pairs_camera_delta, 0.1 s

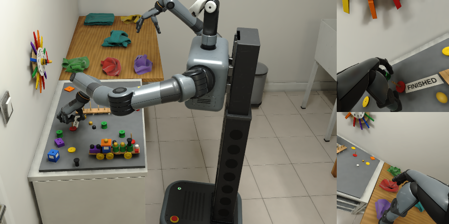R -110 -456 2066, -3 83 55, -99 -10 10, 96, tips 17 -13 122, 29 106 123, 6 107 125, -18 107 121. L -453 51 1735, -3 83 56, 93 -18 32, 30, tips 17 -15 108, 27 -78 109, 6 -44 75, -13 -40 67. Base. Camera 1073, 3 -83 -55

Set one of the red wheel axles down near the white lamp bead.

R: position x=+0 y=+0 z=+0 | L: position x=+0 y=+5 z=+4 rotation rx=+0.0 ry=+0.0 rz=+0.1 grip=-1 thumb thumb_x=+0 thumb_y=-1 thumb_z=-1 index index_x=+0 index_y=+1 index_z=+0 middle middle_x=+0 middle_y=+1 middle_z=+0 ring ring_x=+0 ring_y=+0 ring_z=+0
